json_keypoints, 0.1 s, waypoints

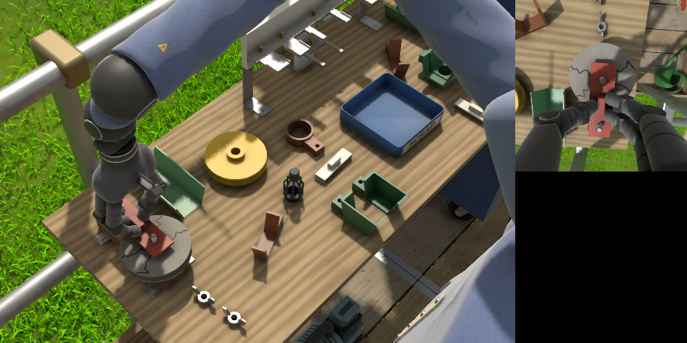R 630 218 107, 0 0 -100, -7 100 0, 9, tips 0 -16 176, 15 16 178, -15 16 178. Camera 2 492 1066, 46 -41 -79, -67 -75 0
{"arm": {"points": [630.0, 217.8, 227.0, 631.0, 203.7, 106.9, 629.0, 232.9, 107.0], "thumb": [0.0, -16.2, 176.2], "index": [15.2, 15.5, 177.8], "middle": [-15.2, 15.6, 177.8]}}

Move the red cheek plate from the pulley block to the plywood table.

{"arm": {"points": [630.7, 217.4, 226.0, 630.9, 207.9, 105.9, 629.7, 227.8, 106.0], "thumb": [0.0, 1.8, 168.2], "index": [15.2, 2.8, 173.0], "middle": [-15.2, 1.6, 171.8]}}
